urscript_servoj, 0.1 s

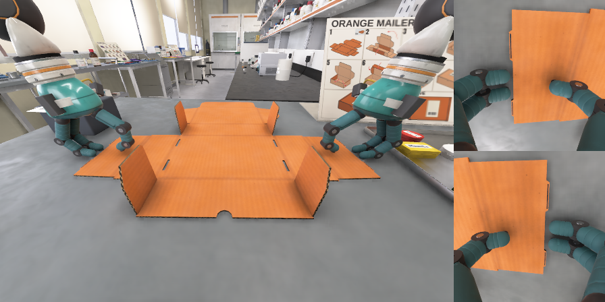R joints 77 72 -78 102 -86 65 -45, 461 -255 4, 1 18 -98, 0 -98 -18, 44, tips 0 -32 129, 12 30 130, -12 30 130. L joints 66 68 -62 100 -92 74 -46, 469 255 3, 2 -17 -99, -1 -99 17, 44, tips 0 32 130, 12 -29 130, -12 -30 129. Torso joints 473. Base. Head 0 34. Camera 195 0 192, 83 0 -56, 0 -100 0
servoj([1.3415, 1.2542, -1.3622, 1.7816, -1.5077, 1.1323, -0.7814]) # right
rq_move(165) # right
set_thumb([0.000, -0.032, 0.129]) # right
set_index([0.012, 0.030, 0.130]) # right
set_middle([-0.012, 0.030, 0.130]) # right
servoj([1.1587, 1.1892, -1.0870, 1.7443, -1.6093, 1.2887, -0.8017]) # left
rq_move(165) # left
set_thumb([0.000, 0.032, 0.130]) # left
set_index([0.012, -0.029, 0.130]) # left
set_middle([-0.012, -0.030, 0.129]) # left
set_torso([0.473])
set_base([0.000, 0.000, 0.0000])
set_head([-0.0014, 0.6005])

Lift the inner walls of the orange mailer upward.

servoj([1.3422, 1.2505, -1.3637, 1.7839, -1.5138, 1.1286, -0.7743]) # right
rq_move(163) # right
set_thumb([0.000, -0.032, 0.130]) # right
set_index([0.012, 0.030, 0.131]) # right
set_middle([-0.012, 0.031, 0.131]) # right
servoj([1.1614, 1.1836, -1.0891, 1.7377, -1.6064, 1.2925, -0.8028]) # left
rq_move(161) # left
set_index([0.012, -0.031, 0.131]) # left
set_middle([-0.012, -0.031, 0.131]) # left
set_head([0.0007, 0.5989])
